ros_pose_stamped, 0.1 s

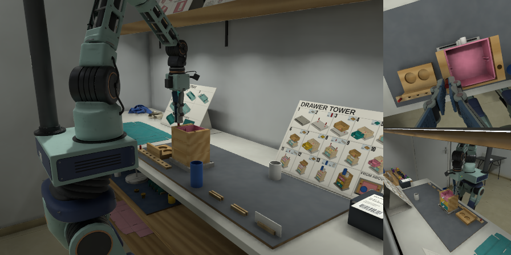R 422 218 198, 1 0 -100, 0 -100 0, 9. Base. Camera -213 -849 466, 53 81 -24, 83 -55 -1
pose: {position: {x: 0.4219, y: 0.2175, z: 0.1981}, orientation: {x: -1.000, y: 0.002, z: -0.004, w: 0.000}}
gripper: {position: 0.0087}
base: {forward: 0.0000, left: 0.0000, turn_left: 0.000}

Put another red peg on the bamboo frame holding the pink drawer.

pose: {position: {x: 0.4227, y: 0.2167, z: 0.1900}, orientation: {x: -1.000, y: 0.002, z: -0.004, w: 0.001}}
gripper: {position: 0.0000}
base: {forward: -0.0002, left: 0.0002, turn_left: 0.000}
